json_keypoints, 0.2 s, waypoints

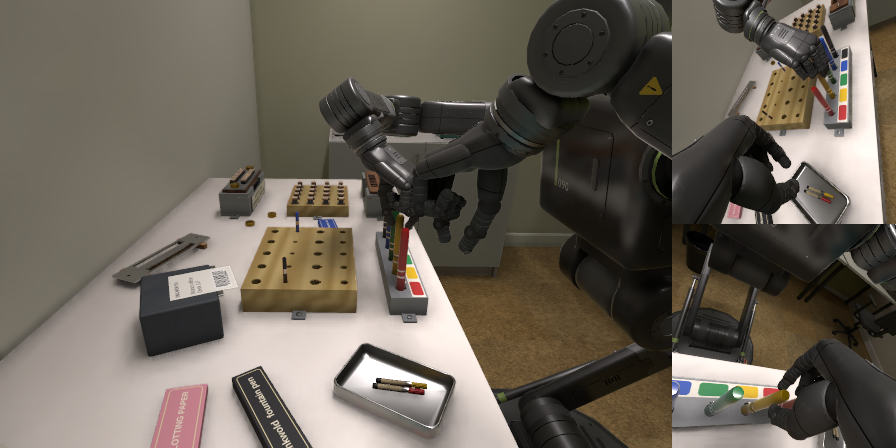R 410 5 144, 0 1 -100, -90 43 1, 8, tips 15 30 124, 15 63 125, 6 44 74, -10 41 66, -21 39 60. L 388 245 222, 0 0 -100, -58 81 0, 6, tips 15 -32 124, 16 -62 125, 6 -44 74, -10 -40 66, -21 -39 59. Base. Camera 522 641 402, 1 -92 -39, -100 -1 1
{"right": {"points": [410.4, 4.2, 263.7, 423.0, -0.8, 143.6, 397.4, 11.5, 143.8], "thumb": [14.7, 30.3, 124.4], "index": [15.1, 63.5, 125.4], "middle": [6.0, 43.9, 74.0], "ring": [-9.6, 40.6, 65.9], "little": [-21.4, 39.1, 59.6]}, "left": {"points": [387.9, 245.0, 342.3, 380.4, 255.1, 222.3, 395.4, 234.1, 222.4], "thumb": [14.9, -32.1, 124.3], "index": [15.6, -61.7, 125.4], "middle": [6.5, -44.0, 73.9], "ring": [-9.8, -40.1, 65.7], "little": [-21.0, -38.9, 59.3]}, "base": [0.0, 0.0, 0.000]}

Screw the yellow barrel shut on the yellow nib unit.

{"right": {"points": [410.3, 4.5, 263.3, 424.5, 5.8, 143.3, 396.4, 4.4, 143.3], "thumb": [14.8, 31.3, 124.4], "index": [15.7, 63.3, 125.3], "middle": [6.0, 44.2, 74.4], "ring": [-9.6, 40.7, 65.5], "little": [-20.8, 39.5, 59.2]}, "left": {"points": [387.7, 244.6, 342.5, 380.2, 254.6, 222.4, 395.2, 233.6, 222.5], "thumb": [14.8, -32.0, 124.4], "index": [15.3, -62.2, 125.8], "ring": [-9.9, -40.3, 65.8], "little": [-20.6, -38.9, 59.4]}, "base": [0.2, -0.7, 0.000]}
